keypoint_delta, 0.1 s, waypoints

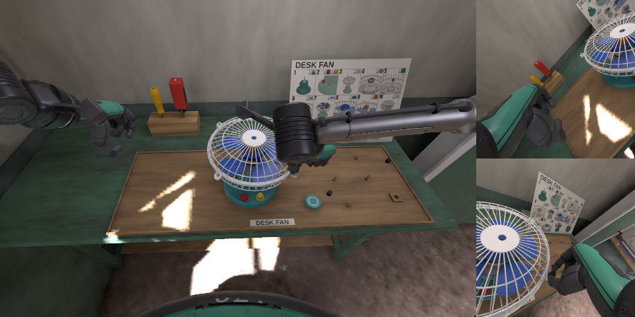R 135 377 294, 2 100 4, 67 -4 74, 3, tips 15 34 124, 16 60 125, 6 44 66, -9 41 59, -22 41 53. L -252 336 322, 0 100 0, -23 0 -97, 14, tips 18 -26 107, 17 -68 108, 6 -43 74, -10 -40 66, -21 -39 59. Base. Head 0 49. Camera 1426, 0 77 64, 100 0 0

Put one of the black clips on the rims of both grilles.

R500504500503499503497500496t500506498i501494498m500500501r500500501l500499501 L501500500501500506499500497t500500500i500500500m500500499l501500499 B500500500 E501497
